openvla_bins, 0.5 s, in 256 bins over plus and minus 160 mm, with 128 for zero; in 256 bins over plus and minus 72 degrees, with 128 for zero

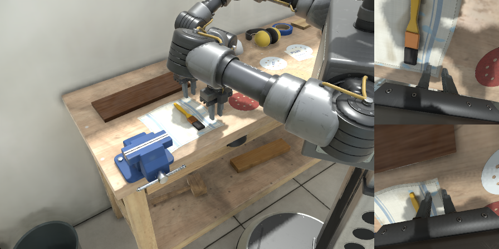R 10 -127 1214, 4 76 65, 83 -40 40, 26. L 106 -37 1105, 5 76 65, 83 -40 40, 26. Base. Camera 732, -5 -76 -65

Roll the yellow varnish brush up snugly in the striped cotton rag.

128 140 138 128 128 127 37 130 139 138 128 127 127 37 128 128 128
